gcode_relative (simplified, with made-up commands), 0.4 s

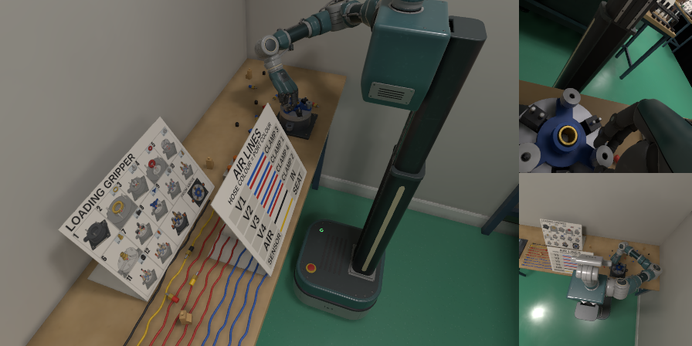R 359 -142 117, 0 -1 -100, -88 48 0, 15, tips 10 33 123, 24 62 126, 6 64 125, -10 41 57, -21 41 52. Base. Camera 95 901 884, 23 -64 -73, -94 -34 0

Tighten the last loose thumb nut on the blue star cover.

G91 G1 X-0.7 Y-1.0 Z0.8 A0.1 B0.1 C-19.0 S0.3
M100 (thumb) 1.4 -2.3 1.6
M100 (index) 0.2 1.4 -0.1
M100 (middle) 0.4 1.1 0.0
M100 (ring) -0.6 2.4 -1.1
M100 (little) -0.3 0.9 -1.0
